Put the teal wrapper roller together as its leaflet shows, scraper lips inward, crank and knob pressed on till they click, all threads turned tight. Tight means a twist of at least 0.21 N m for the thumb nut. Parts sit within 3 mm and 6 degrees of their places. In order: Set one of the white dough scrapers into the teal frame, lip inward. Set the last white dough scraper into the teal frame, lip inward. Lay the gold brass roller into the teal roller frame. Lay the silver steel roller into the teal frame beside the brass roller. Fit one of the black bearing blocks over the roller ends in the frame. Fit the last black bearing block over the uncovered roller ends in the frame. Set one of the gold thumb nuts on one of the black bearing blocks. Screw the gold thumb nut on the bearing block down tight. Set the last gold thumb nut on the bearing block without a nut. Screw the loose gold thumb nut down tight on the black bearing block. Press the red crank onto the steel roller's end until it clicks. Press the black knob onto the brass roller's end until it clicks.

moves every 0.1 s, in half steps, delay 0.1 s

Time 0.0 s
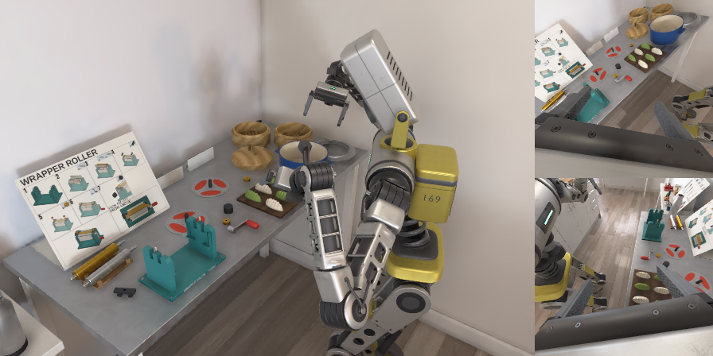C531 R547657607465558426407480529110e615678661 L511658499470560574592540504110e541686422

hold
B501500504
B505500513
B511500526
B516501539
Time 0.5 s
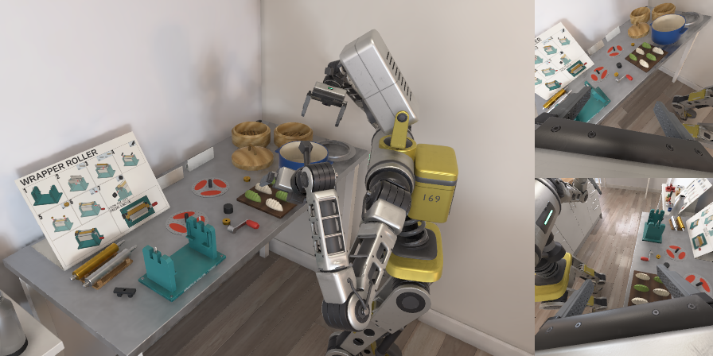C531 R543657606467558425405480526110e607678662 L511658496467560573591540508110e544686420

B520501550
R498500498 L500500498 B524501559
L500500498 B527501566
B529502571
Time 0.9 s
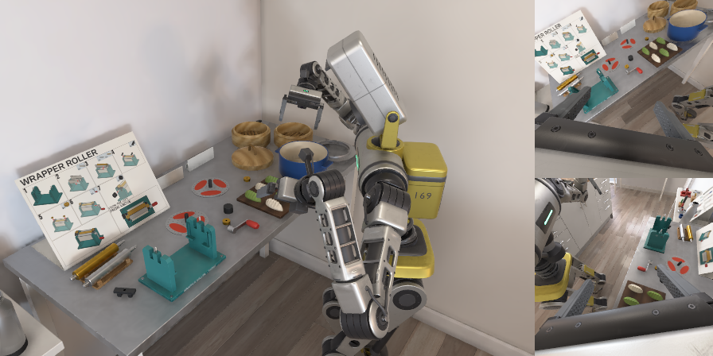C531 R520657596481558420402480509110e575677663 L508658482455560566588540524110e554686414

B530502573
R500500498 B530502574
B528502572
B527502567
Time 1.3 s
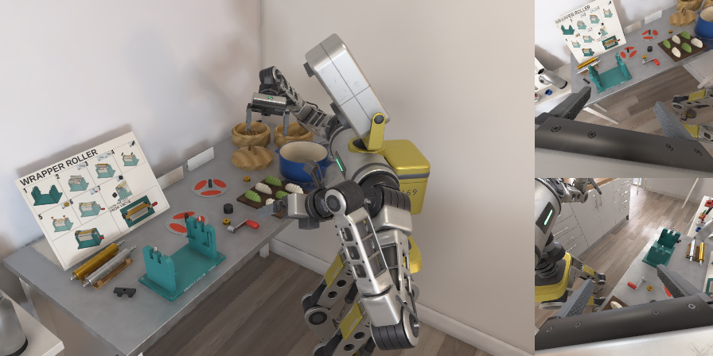C531 R495657578500558418403480486110e533677655 L509658464441560554581540543110e569686408

B524502560
B521501552
B516501542
B512500530
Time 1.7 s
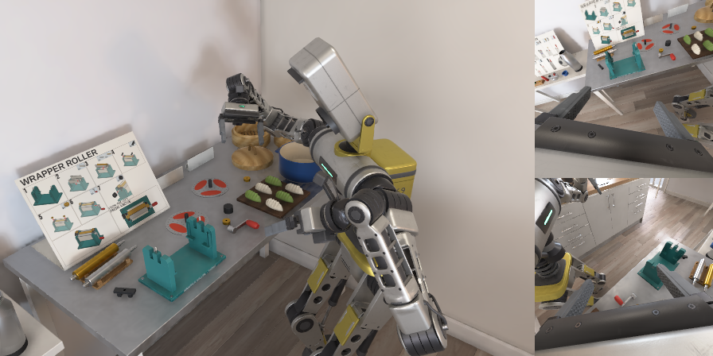C531 R480657561513558419407480471110e505677644 L512658451433560544573540556110e581686406

R502498502 B507500517
L500500502
hold
R502500502
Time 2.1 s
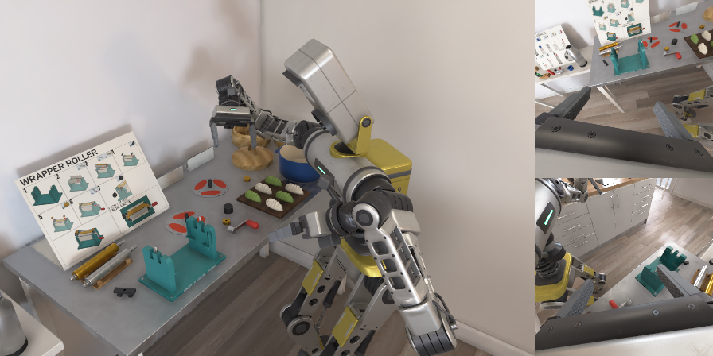C531 R478657558515558420407480468110e500677642 L513658449432560542571540558110e583686406

hold
L498500500
hold
hold
R481514517504506494460
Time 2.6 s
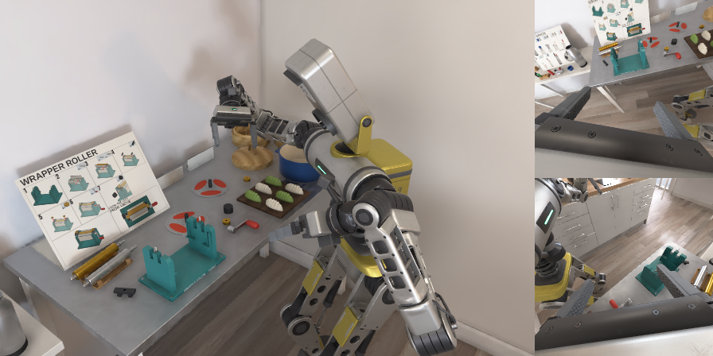C531 R478657559515558420407480468110e500678641 L513658450432560542571540558110e583685406

R458530536509512486460
R442540551511516482460
R433546561513520481460
R429548563517522481464
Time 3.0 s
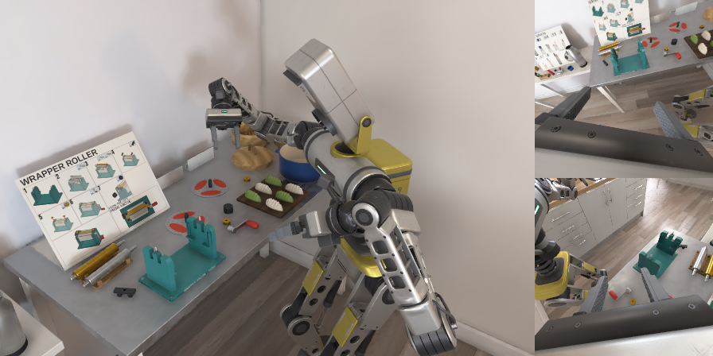C531 R466665569513562422403494478031e502681642 L513658449432560542571540558110e583686406

R427548565517524483500
R427548565517524485500
R427550565517524485500
R425548565517526487500
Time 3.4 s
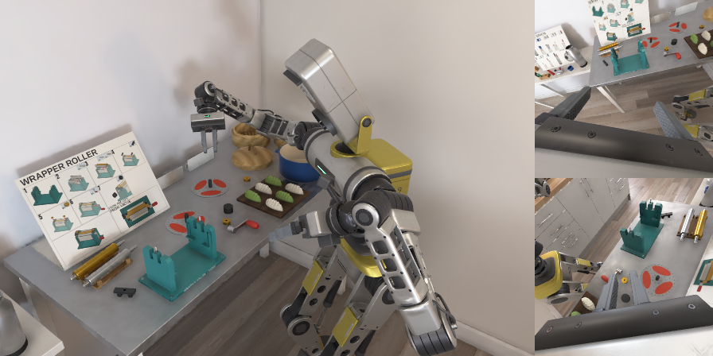C531 R450675584509569428400509496022e503676643 L513658450432560542571540558110e583686406

R425546565516526491500
R425546565516526495500
R425548567516528497500
R423548566514530499500
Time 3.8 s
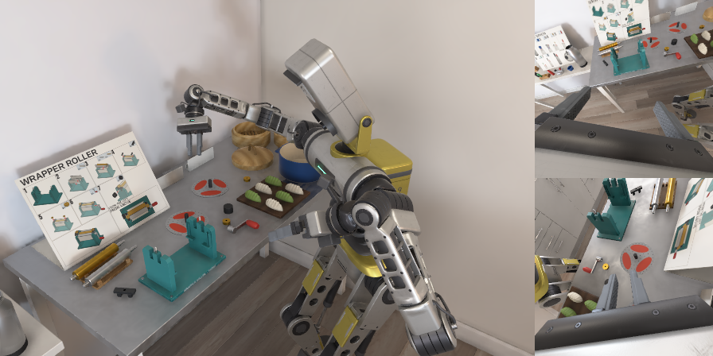C531 R434686598500577436403514517022e501670644 L513658449432560542571540558110e583686406

R423548566512530501500
R425548565510530502500
R427548567510530506500
R429552567508530510500
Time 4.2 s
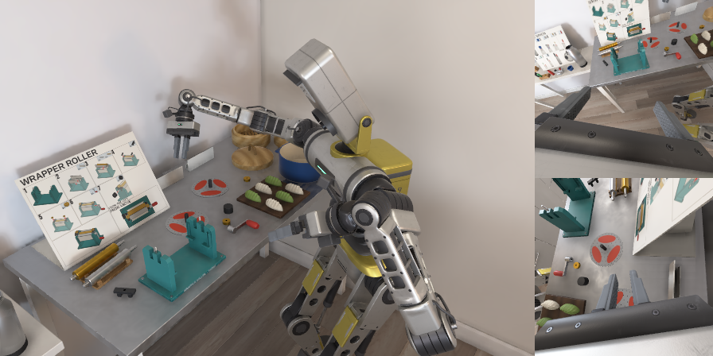C531 R418697613486581443409511539022e495673640 L513658450432560542571540558110e583686406

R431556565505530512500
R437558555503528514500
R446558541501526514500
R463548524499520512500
